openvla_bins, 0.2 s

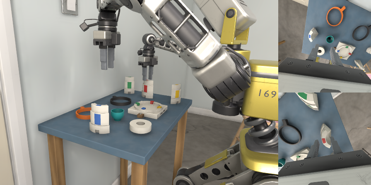R 47 -82 1128, -3 96 27, 69 -17 70, 38. L -115 -98 737, -3 96 27, 35 -24 90, 38. Base. Camera 333, 4 -96 -27

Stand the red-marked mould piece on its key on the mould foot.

128 134 130 128 128 128 0 121 163 110 128 121 127 89 128 128 128
